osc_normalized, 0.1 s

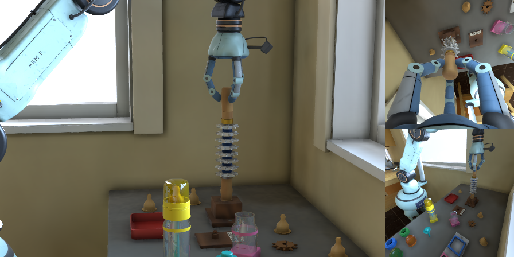R 534 164 1088, -1 1 -100, -79 -62 0, 25, tips 0 -20 146, 18 11 146, -18 10 147. Camera 77 -1182 1261, 26 95 -18, 96 -27 0

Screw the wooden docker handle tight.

[-0.002, 0.001, -0.003, 0.000, 0.001, -0.005, 0.86, 0.000, 0.000, 0.000, 0.000, 0.000, 0.000, 0.000, 0.000, 0.000]
